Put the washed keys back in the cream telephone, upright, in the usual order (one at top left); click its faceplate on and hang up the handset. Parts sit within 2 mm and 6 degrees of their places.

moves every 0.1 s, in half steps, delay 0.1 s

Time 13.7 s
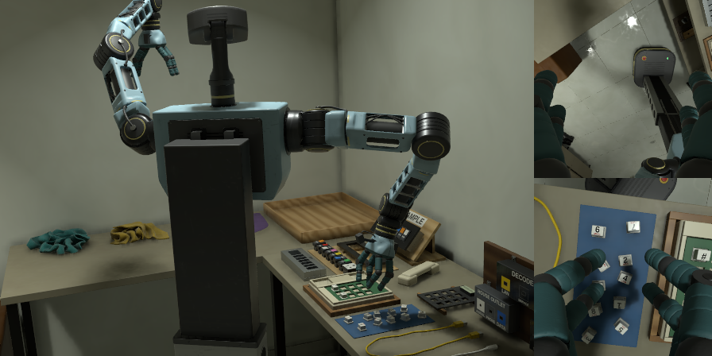C514 R563689680469593478442500581027t519480631i519524632m481524632r481476632e596578646 L407537784500600500598500479112t519566631i519434631m481434631r481566631e390519719

R508582442500418500500i500498499m500498499r500502499
R504564464499448498500t500508498i500491497m500491497r500509497e495540545
R501540482499474498500t500501500i500498500m500498500r500503500
hold
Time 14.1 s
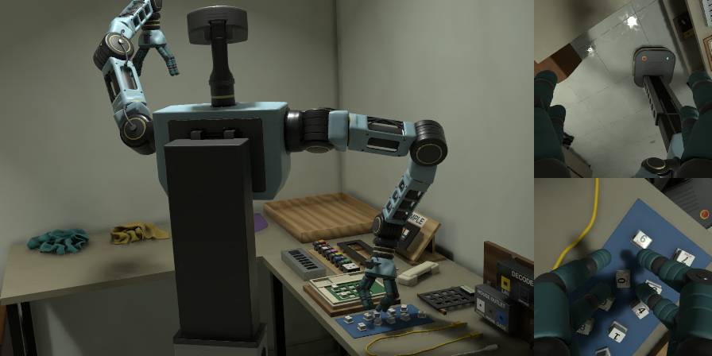C514 R565701672479592468416500554016t519485630i519517630m481517630r481483630e596584655 L407537784500600500598500479112t519566631i519434631m481434631r481566631e390519719

hold
R497500499502500499500
hold
hold
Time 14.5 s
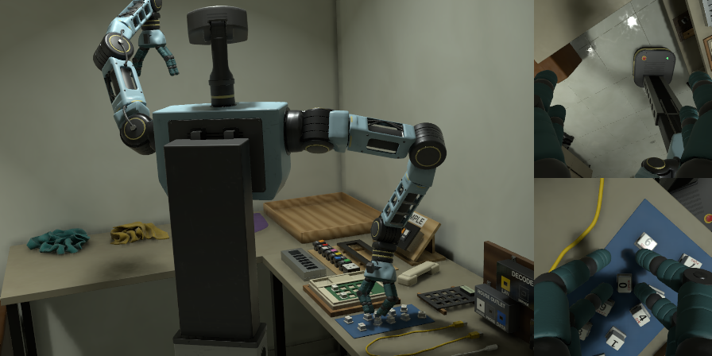C514 R565701672480593468415500553020t519482631i519519631m481519631r481482631e596585655 L407537784500600500598500479112t519566631i519434631m481434631r481566631e390519719

hold
hold
hold
R499498498
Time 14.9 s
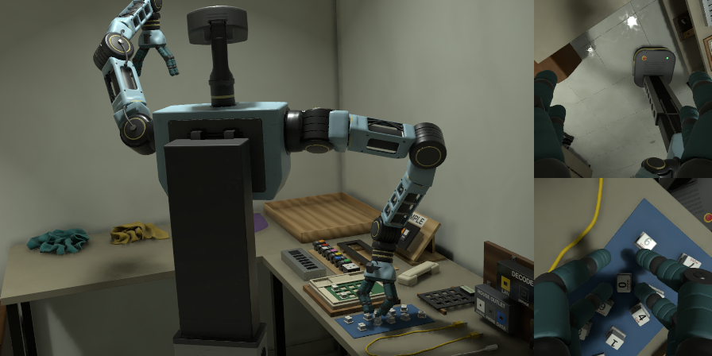C514 R564701672480593468415500553020t519482631i519519631m481519631r481482631e596585655 L407537784500600500598500479112t519566631i519434631m481434631r481566631e390519719

hold
hold
R497512499
R497524499
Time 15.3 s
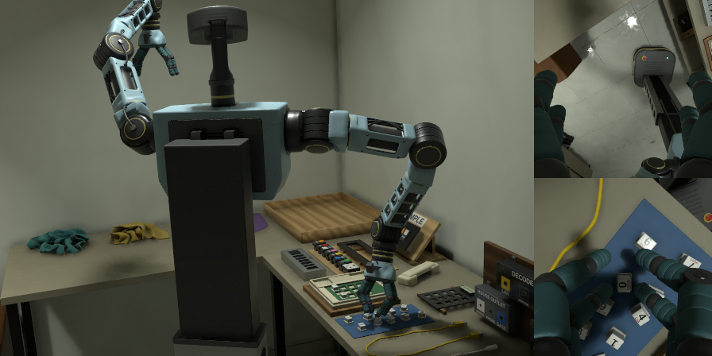C514 R564702672480593468415500553020t519482631i519519631m481519631r481482631e596585655 L407537784500600500598500479112t519566631i519434631m481434631r481566631e390519719

R497534499500502500500
R497536499t500505500i500494500m500494500r500506500
R497526499
Rt500503500i500497500m500497500r500503500
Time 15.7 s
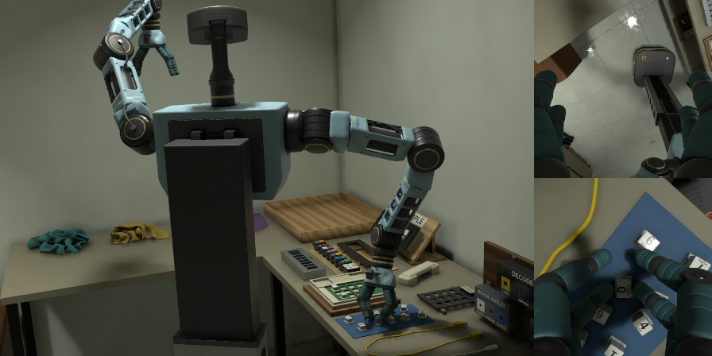C514 R564707672480593468416500554014t519485631i519515631m481515631r481485631e595589659 L407537784500600500598500479112t519566631i519434631m481434631r481566631e390519719

Rt500504499i500494498m500494498r500506498
Rt500501500i500498500m500497500r500502500
Ri500499500
R499498498m500497500r500502500
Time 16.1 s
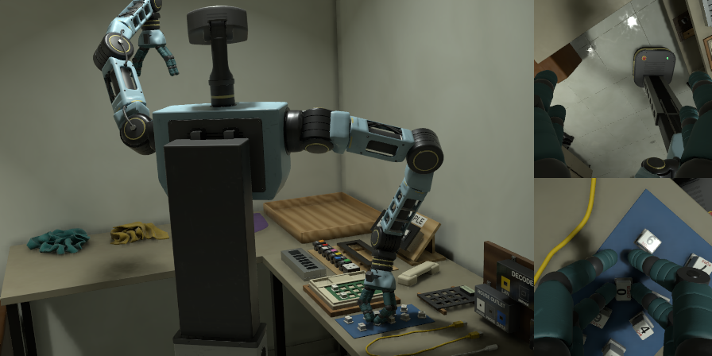C514 R564708672480593468416500554008t519487631i519512631m481514632r481486632e595589659 L407537784500600500598500479112t519566631i519434631m481434631r481566631e390519719

R499484498m500497499
R498464501500498500500m500496499r500503499
R490436517500488504500
R480418539498474510500m500496498r500504498
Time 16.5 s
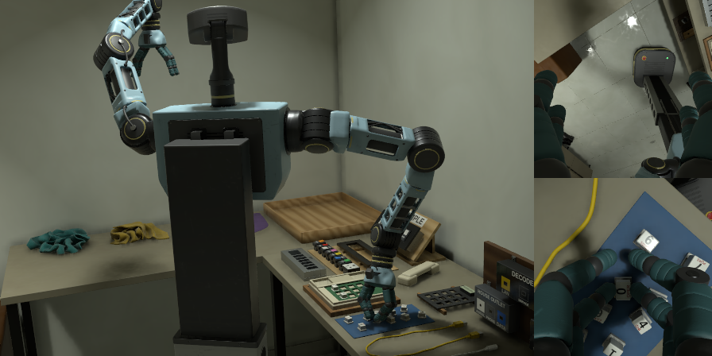C514 R564703673480593468415500552009t519487631i519512631m481514632r481486632e595586657 L408537784500600500598500479112t519566631i519434631m481434631r481566631e390519719

R463428577496454517500
R450450608493434525500m500496498
R440474634488420529500r500504498
R436488645485416530500m500495498r500505498e446550664
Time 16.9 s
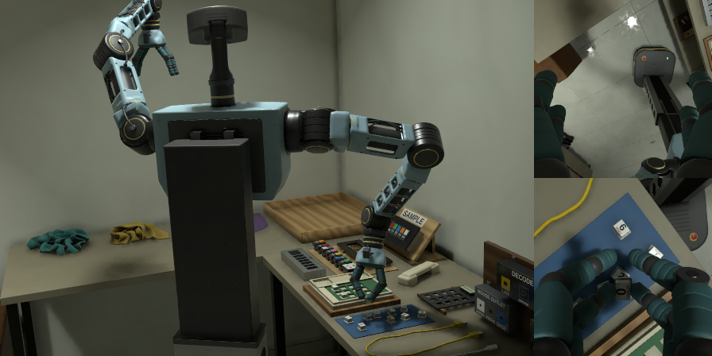C514 R559694684481590461405492529009t519487631i519512631m481514631r481486631e595586660 L407537783500600500598500479112t519566631i519434631m481434631r481566631e391519719

R433498644483418527500
R436504631483426522500
R448512598485442515500r500506499
R463518566489460511500
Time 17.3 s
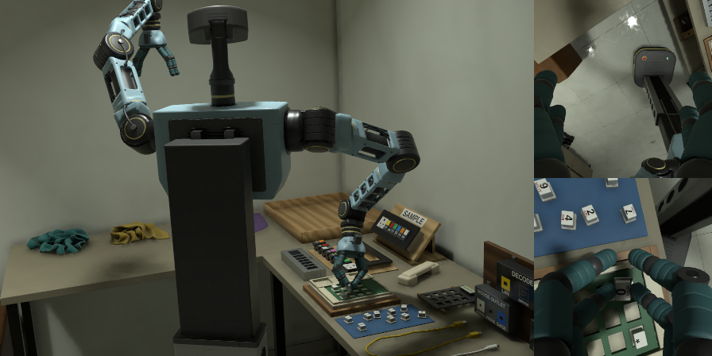C514 R548694709490582444404477483009t519487631i519512631m481514631r481486631e581596691 L407538784500600500598500479112t519566631i519434631m481434631r481566631e390519718

R479516533m500494498
R490510513r500506498
hold
Rr500507497
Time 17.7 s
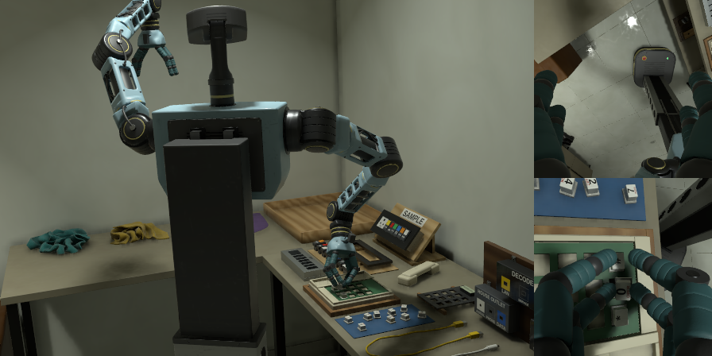C514 R545696713493580441407474475009t519487631i519512631m481514631r481486632e576600696 L407537784500600500598500479112t519566631i519434631m481434631r481566631e390519718

hold
Rm500493498
hold
hold
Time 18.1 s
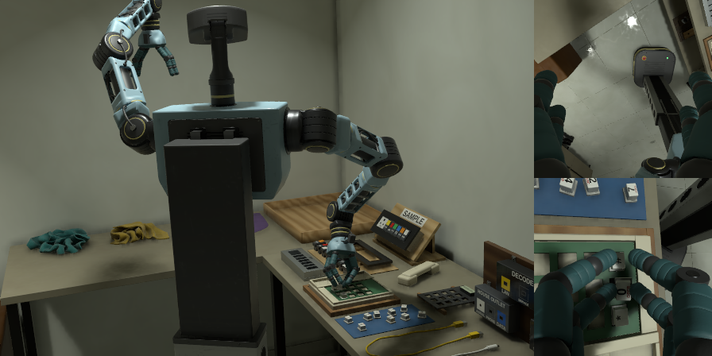C514 R545696713493580441407474475009t519487631i519512631m481514631r481487631e576600696 L407537784500600500598500479112t519566631i519434631m481434631r481566631e390519718

R503500497
Rm500492498r500507497
hold
hold
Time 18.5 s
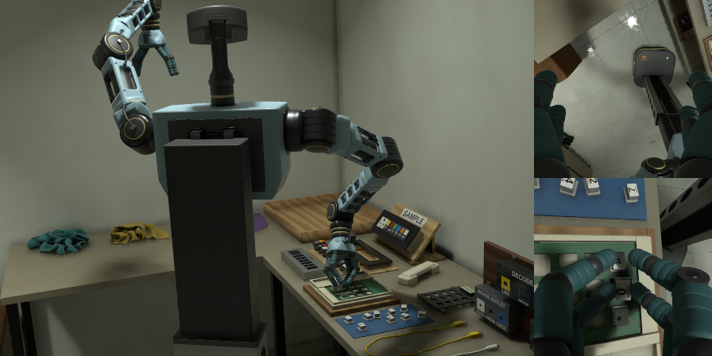C514 R546696713493581441407474475009t519487631i519512631m481514632r481487631e576600696 L407537784500600500598500479112t519566631i519434631m481434631r481566631e390519718

Rr500508497
Rm500492497
hold
R500504500m500491497
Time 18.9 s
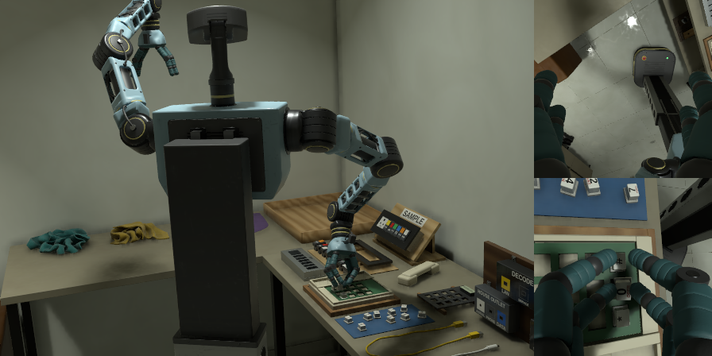C514 R546696713493581441407474475009t519487631i519512631m481514632r481487631e576600696 L407537784500600500598500479112t519566631i519434631m481434631r481566631e390519718

R498510501501500497500
R498516501501502497500m500491496
R497516499r500509497
R498512501
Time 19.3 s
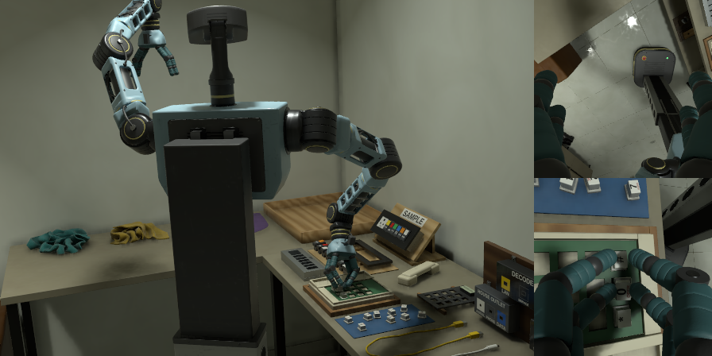C514 R546699713494581441406475476009t519487631i519512631m481513631r481487631e575601697 L407537784500600500598500479112t519566631i519434631m481434631r481566631e390519718

R500506500500500500500
Rm500491496
R503500501
Rt500494500i500506500m500497497r500503498
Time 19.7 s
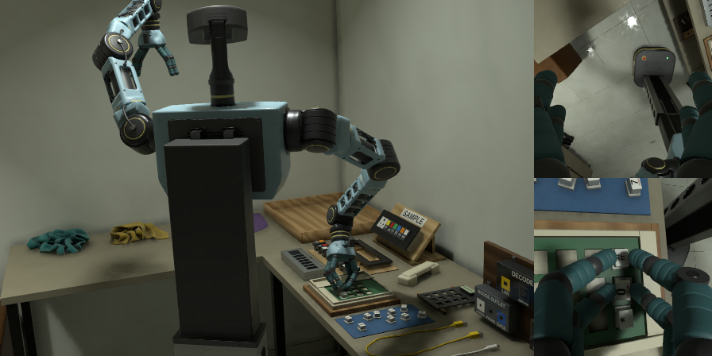C514 R546699714494581441406475476009t519487631i519512631m481513631r481487631e574602697 L407537784500600500598500479112t519566631i519434631m481434631r481566631e390519718

Rm500498497r500502498
R500500500m500499497r500501498
Rm500499498r500500498
Rm500500499r500500499
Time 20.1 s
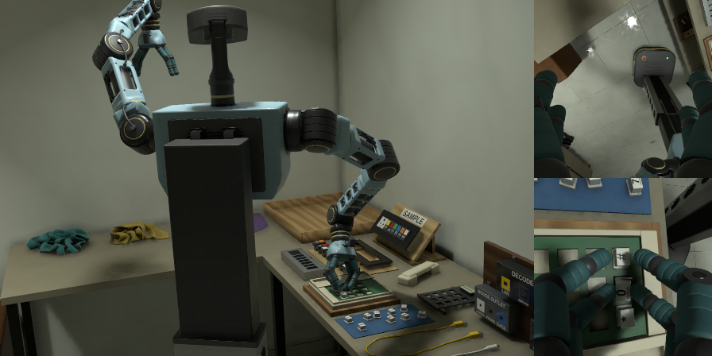C514 R546700714494581441406475476020t519481631i519518631m481514629r481486630e574602697 L407537784500600500598500479112t519566631i519434631m481434631r481566631e390519719

Rm500501500r500499499
Rr500499500
Rm500502501r500498500
Rm500503502r500497501
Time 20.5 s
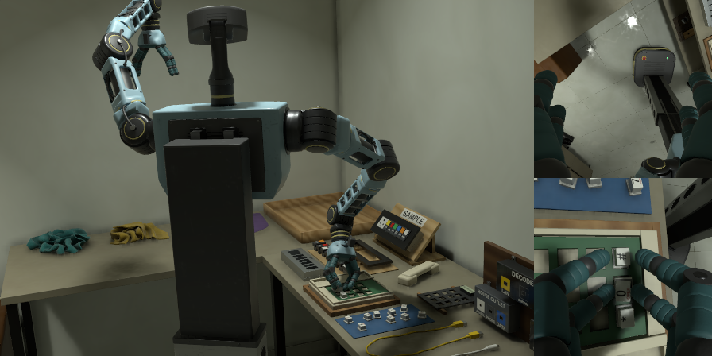C514 R546700714494581441406475476021t519481631i519518631m481515629r481484630e573602697 L407537784500600500598500479112t519566631i519434631m481434631r481566631e390519718

hold
Rr500498501
Rr500498502
R501496497
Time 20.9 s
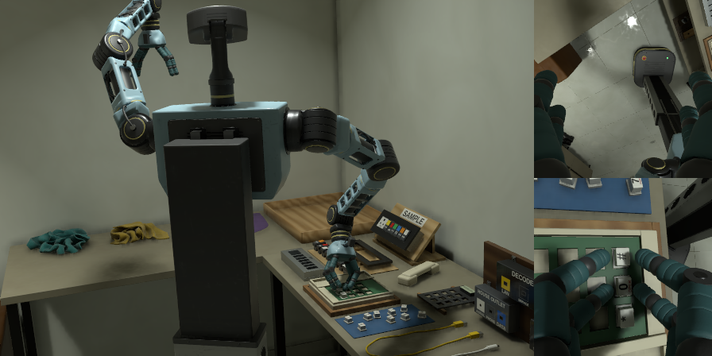C514 R546700714494581441406475476021t519481631i519518631m481518631r481482630e574602697 L407537784500600500598500479112t519566631i519434631m481434631r481566631e390519718

R499484494r500499501
R500470485503498497500
R503464451510492493500e545460474
R507468408519486488500
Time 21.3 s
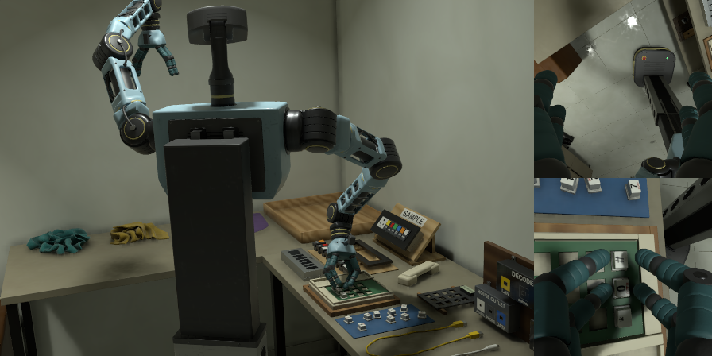C514 R546696712496582443406477474021t519481631i519518631m481518631r481481632e577599695 L407538784500600500598500479112t519566631i519434631m481434631r481566631e390519718

R508478366526480485500
R508490345530476483500
R503508344530476483500e549492410
R501524360529478486500e531514415
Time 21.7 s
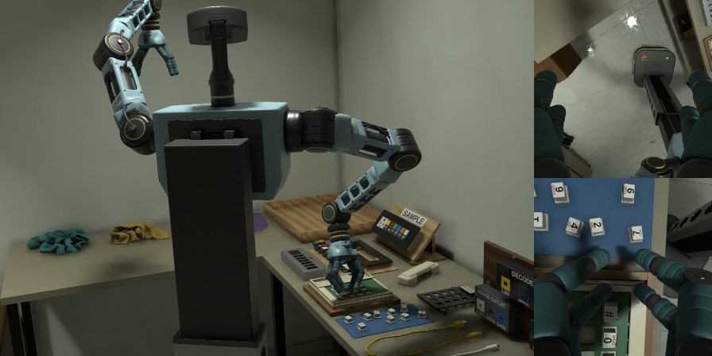C514 R548694693509589455408490462021t519481631i519518631m481518631r481481632e586593686 L407537784500600500598500479112t519566631i519434631m481434631r481566631e390519719

R500536398521484489500e514528435
R500540439513490495500e501530462
R499530472
hold
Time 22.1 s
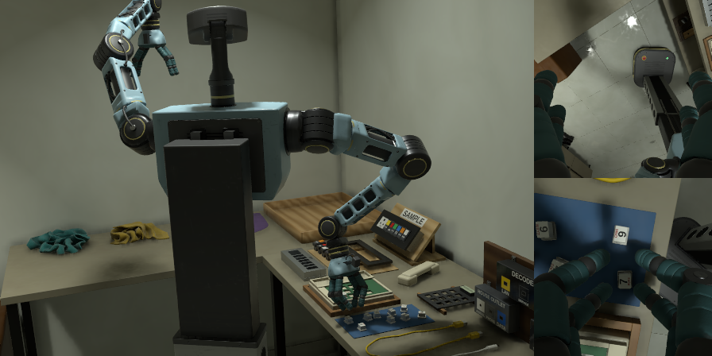C514 R548700677518593466412500453021t519481631i519518631m481518631r481481632e589597674 L407537784500600500598500479112t519566631i519434631m481434631r481566631e391519719

R498506496
hold
hold
hold
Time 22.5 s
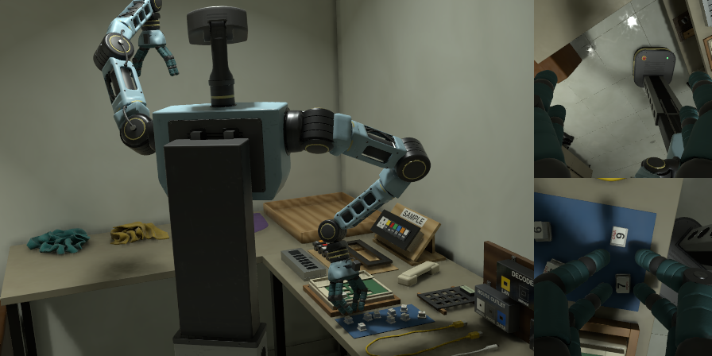C514 R548701677518593466412500453021t519481631i519518631m481518631r481481632e589597674 L407537784500600500598500479112t519566631i519434631m481434631r481566631e391519719

R500512500502500499500
R500526500
R500536500
R499536498t500505500i500495500m500495500r500506500
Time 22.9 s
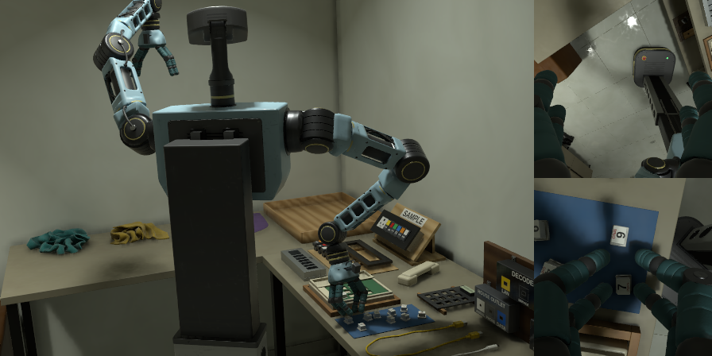C514 R548704677518593467412500453021t519481631i519518631m481518631r481481632e589598674 L407537784500600500598500479112t519566631i519434631m481434631r481566631e391519719

R499526498
R499514498t500505500i500495500
Rt500503499i500496499m500496499r500505498
Rt500505498i500492497m500492497r500509496
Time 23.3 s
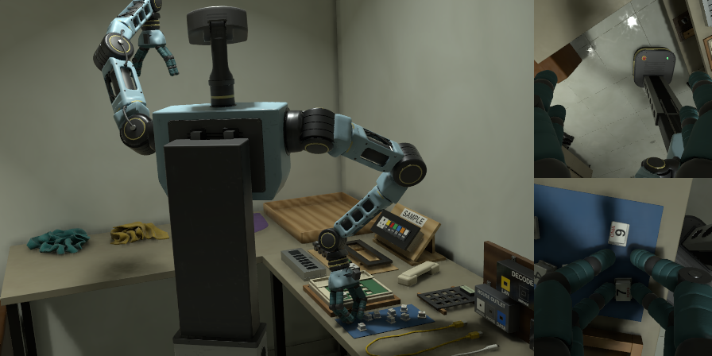C514 R548708677518593467412500453010t519487631i519513631m481514631r481486632e587601676 L407537784500600500598500479112t519566631i519434631m481434631r481566631e391519719

Rt500501500i500499500m500498500r500502499
R499498498m500498500
R499484498
R500464500i500502501m500497500r500502500
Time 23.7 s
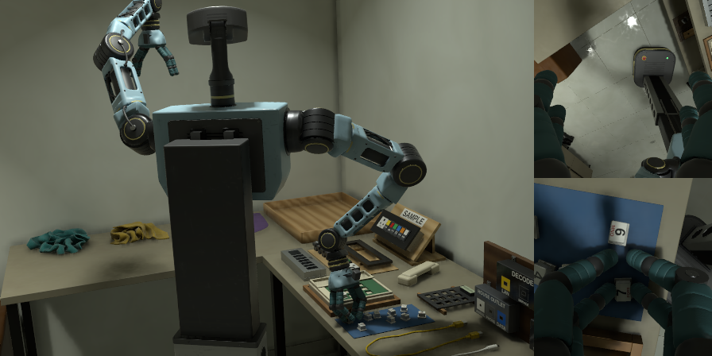C514 R548707677518593467412500453007t519488631i519511631m481515631r481486631e587601676 L407538784500600500598500479112t519566631i519434631m481434631r481566631e391519719

R502436519497502503500r500503500
R501420543492506506500m500496499
R504428585484510509500
R505450624477514512500m500496499r500504499 L499500498
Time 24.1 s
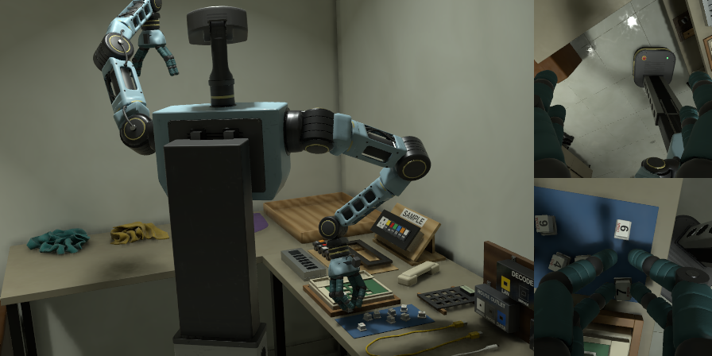C514 R549697683515592464411497455008t519488631i519512631m481514632r481486632e590595675 L407537784500600500598500479112t519566631i519434631m481434631r481566631e391519719

R508472651473518514500
R504486663472520516500m500495498r500504498e446516597
R504496657475520517500r500505498e431526599
R502502643477518516500
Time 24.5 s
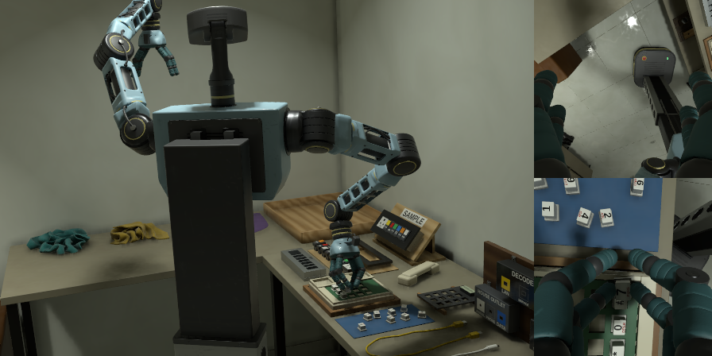C514 R550694708503586448407483466008t519488631i519512631m481514632r481486632e583597689 L407538784500600500598500479112t519566631i519434631m481434631r481566631e391519719

R500512607484514513500
R499518570491510508500m500495498r500506498
R500518535
hold
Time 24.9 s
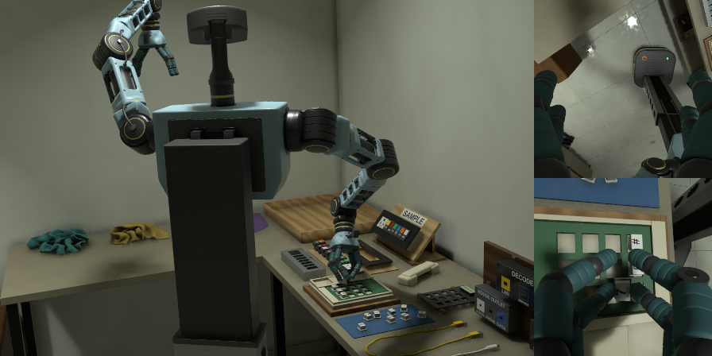C514 R550695722494581442407475474008t519488631i519512631m481513631r481486632e574601697 L407538784500600500598500479112t519566631i519434631m481434631r481566631e390519718

Rr500506497
R502500499500500500500m500494498r500507497
hold
hold
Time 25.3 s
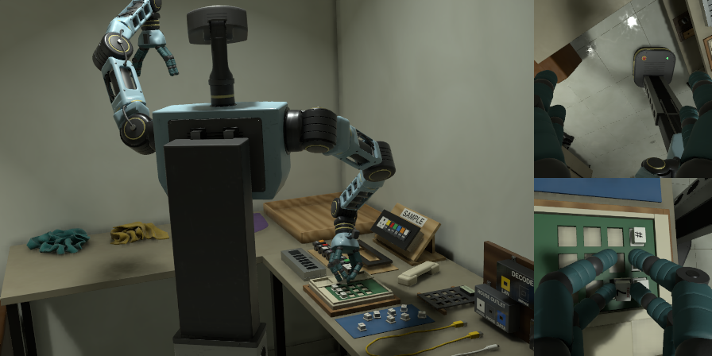C514 R550696723494581441407475475008t519488631i519512631m481514631r481486631e571603699 L407537784500600500598500479112t519566631i519434631m481434631r481566631e390519718

R499500498
hold
R499504498502502499500m500493498r500507498
R499512498499504498500
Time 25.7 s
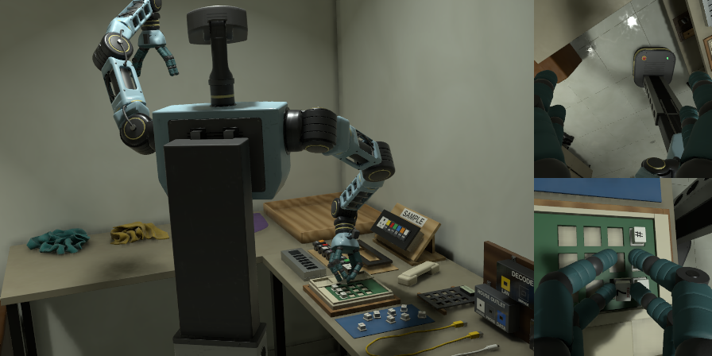C514 R550697723494581441407475475008t519488631i519512631m481514631r481486631e571603699 L407538784500600500598500479112t519566631i519434631m481434631r481566631e390519719

R500516500r500508497
R500516500r500508497
R500512500m500493497
R500508500m500492497r500508497
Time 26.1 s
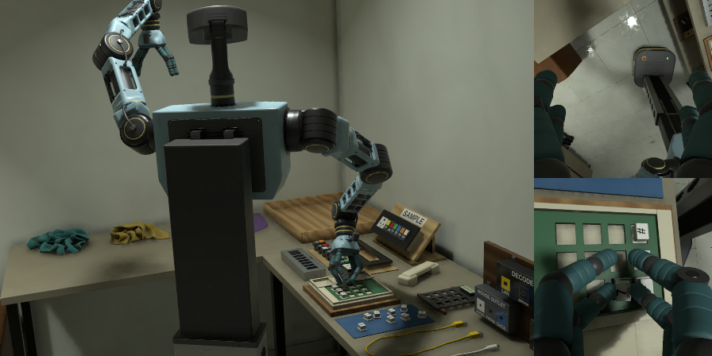C514 R550699723493580441406475477008t519488631i519512631m481514632r481487631e569605699 L407538784500600500598500479112t519566631i519434631m481434631r481566631e390519719

hold
R503500501
Rt500494500i500506500m500499498r500502498
R503500501m500500497r500501498
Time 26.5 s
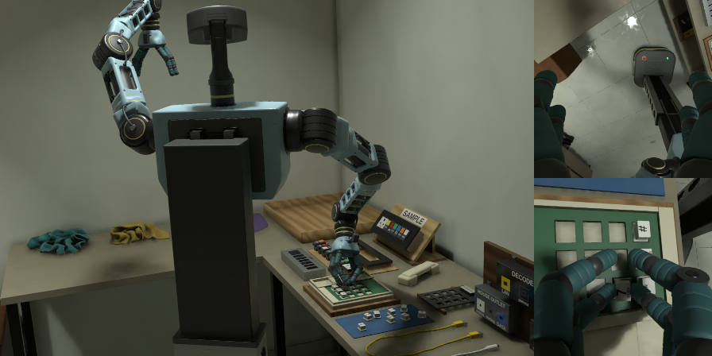C514 R550700724493581441406475477010t519487631i519513631m481514631r481487631e568605700 L407537784500600500598500479112t519566631i519434631m481434631r481566631e390519719

Rm500500497r500500498
Rm500500498r500499499
Rm500500499r500498499
Rm500501500r500498500
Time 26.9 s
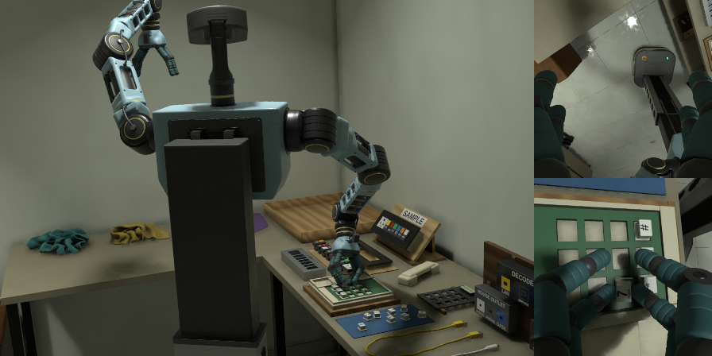C514 R550700724493580441406475477020t519482631i519518631m481516629r481485629e568605700 L407538784500600500598500479112t519566631i519434631m481434631r481566631e390519719

Rr500497501
Rm500502502r500497502
Rm500503502
Rr500497502
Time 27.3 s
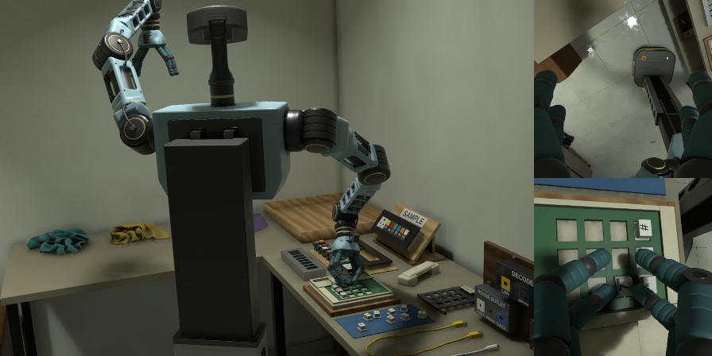C514 R550700724493581441406475477020t519482631i519518631m481517630r481484630e568605700 L407538784500600500598500479112t519566631i519434631m481434631r481566631e390519719

hold
Rr500496501
R501498497
R502486495r500495501
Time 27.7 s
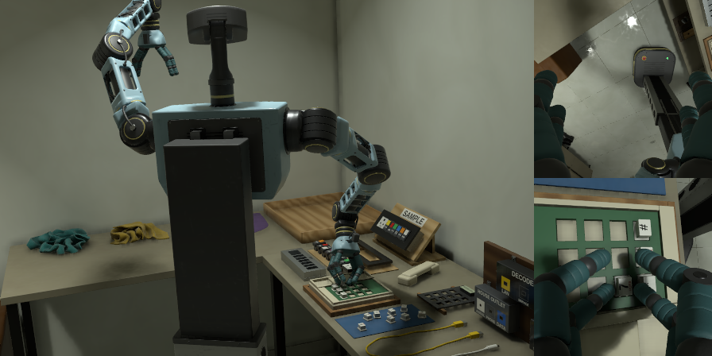C514 R550699724493581441406475476020t519482631i519518631m481518631r481483631e568605700 L407538784500600500598500479112t519566631i519434631m481434631r481566631e390519719

R508472488502498499500
R528464464507492495500r500499500
R550466433512486493500r500501500
R575476405516480491500e589446423
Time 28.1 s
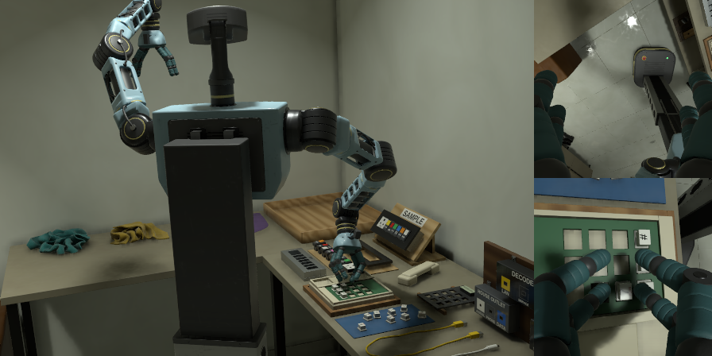C514 R554695720497583444406478472020t519482631i519518631m481518631r481480631e576600695 L407538784500600500598500479112t519566631i519434631m481434631r481566631e390519719

R588488384518476490500e586446407
R597494376519474490500e579444395
R597498372519472490500
R598500373520472491500
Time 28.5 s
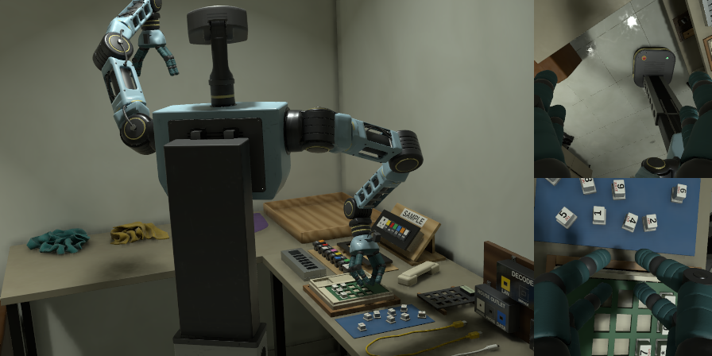C514 R570694701510588454410488457020t519482631i519518631m481518631r481481631e590591678 L407537784500600500598500479112t519566631i519434631m481434631r481566631e390519719

R595504375520472491500
R588514384518474492500
R578526397517478493500
R556538426513484495500
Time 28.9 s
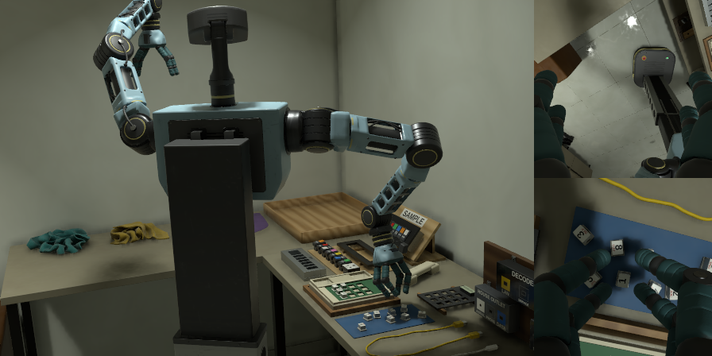C514 R585696683520592466417497444020t519482631i519518631m481519631r481481631e595585659 L407537784500600500598500479112t519566631i519434631m481434631r481566631e390519719

R533540455507490497500
R513530479
hold
hold
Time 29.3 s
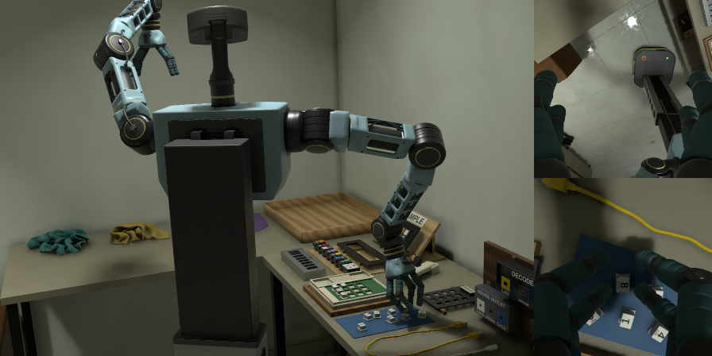C514 R589701677522593470420500440020t519482631i519518631m481519631r481481631e595586657 L408538784500600500598500479112t519566631i519434631m481434631r481566631e391519719

R499500498
hold
hold
R498512501
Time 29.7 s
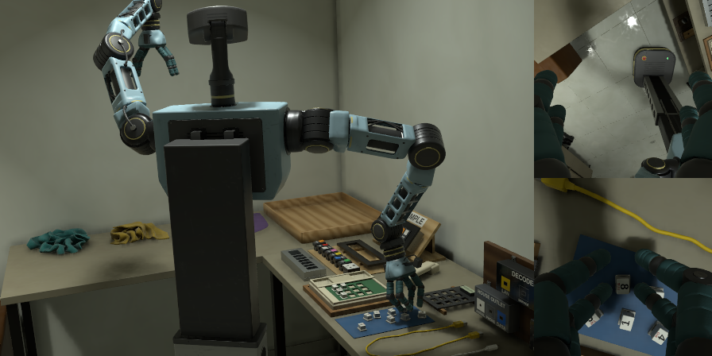C514 R589702677522593470420500440020t519482631i519518631m481519631r481481631e595586657 L407537784500600500598500479112t519566631i519434631m481434631r481566631e390519719

R496524502501500497500
R496534502
R498534501t500505500i500495500m500495500r500506500
R499524498
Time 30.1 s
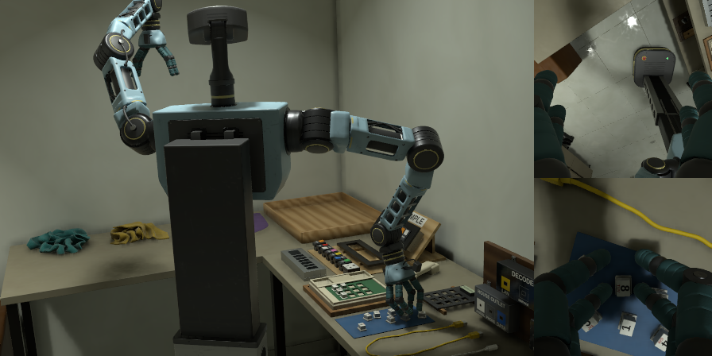C514 R589706677523593470420501440019t519482631i519518631m481518631r481482631e595589661 L407538784500600500598500479112t519566631i519434631m481434631r481566631e391519719

Rt500505500i500495500m500495500
Rt500502499i500496499m500496499r500504499
Rt500505498i500492497m500492497r500508497
Rt500501500i500499500m500498500r500502500
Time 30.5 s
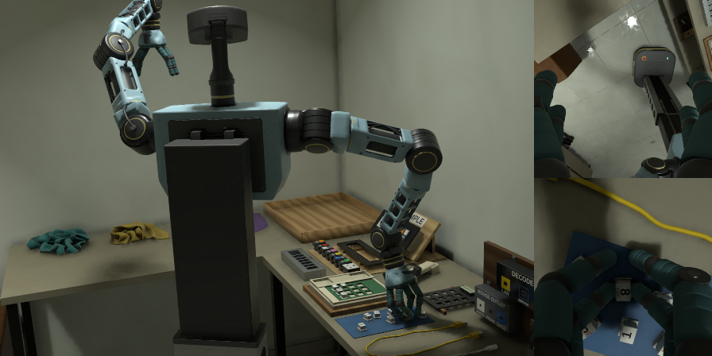C514 R589708677523593470420501440007t519488630i519512630m481514631r481486631e594590661 L407537784500600500598500479112t519566631i519434631m481434631r481566631e390519719

R497498499m500498500r500502500
R497482499t500498501
R497464499500504500500i500502501
R487440505499524498500m500497500r500503499
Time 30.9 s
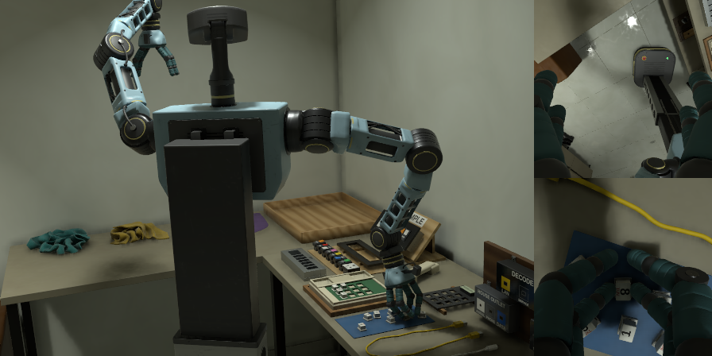C514 R589707677523593470420501440007t519488631i519512631m481514631r481486632e594589661 L407538784500600500598500479112t519566631i519434631m481434631r481566631e390519719

R476428515500550496500
R459434526499582492500m500496499r500504498
R450450536498604490500
R443470544494618492500r500504498e497504534
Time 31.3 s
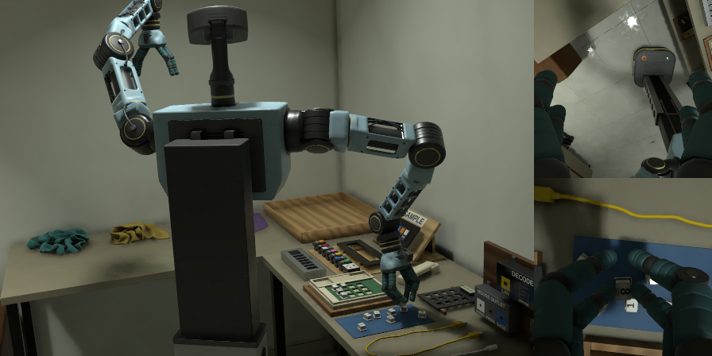C514 R585696680516592465406503466008t519487631i519512631m481514632r481486631e596585657 L407537784500600500598500479112t519566631i519434631m481434631r481566631e390519719

R441484549494624492500m500496499r500505499e496506541
R441492551492626492500m500495498
R442496553491626495500
R443496555490626496500
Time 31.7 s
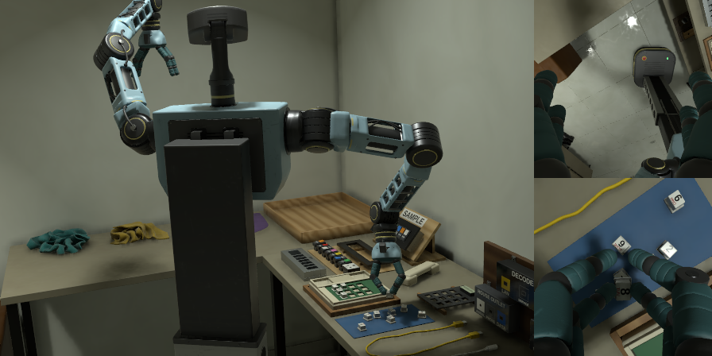C514 R574693689490590458409509542009t519487631i519512631m481514632r481486632e595586663 L407538784500600500598500479112t519566631i519434631m481434631r481566631e390519719

R446498556488626498500m500495498
R448498557489626500500r500506498
R453498557490624502500
R455498558491624504500m500494498
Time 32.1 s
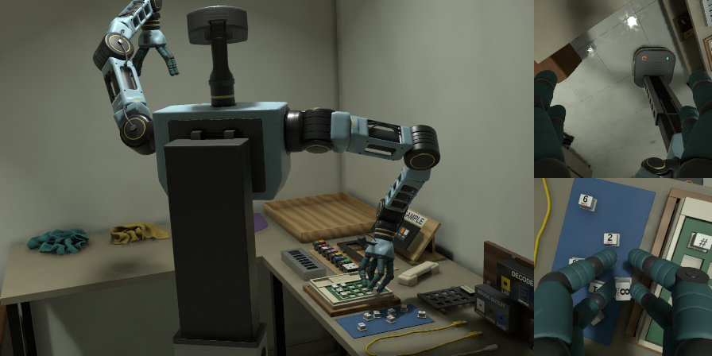C514 R564693699464588469458514590009t519487631i519512631m481514632r481486632e594588665 L407537784500600500598500479112t519566631i519434631m481434631r481566631e390519719

R459498557492626506500r500507497
R461500556493626509500e504494479
R464500554496626510500
R466502553496626510500m500493497
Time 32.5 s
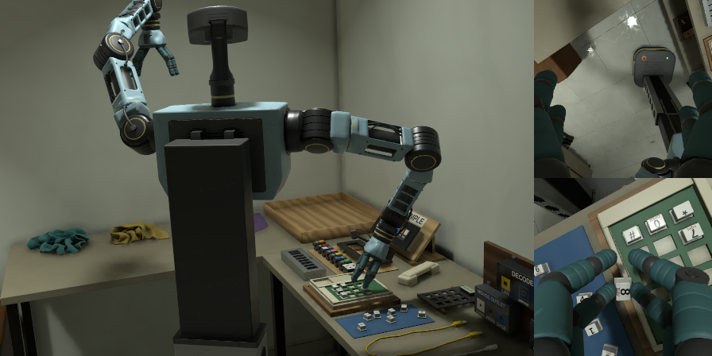C514 R557693709448585497525519595009t519487631i519512631m481514632r481487631e595588662 L407537784500600500598500479112t519566631i519434631m481434631r481566631e390519719

R467502551498624512500r500507497
R469506544500620511500
R473508538502610510500
R477514527503588507500
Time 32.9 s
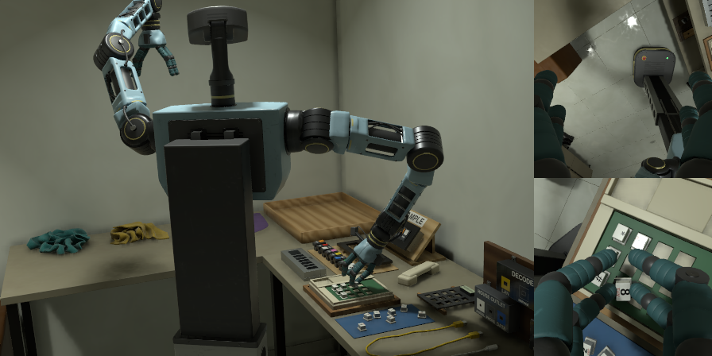C514 R553694717451583526573523564009t519487631i519512631m481514631r481487631e595588658 L407537784500600500598500479112t519566631i519434631m481434631r481566631e391519719

R481516521505562507500r500508497
R488512512504536505500m500492497
hold
hold
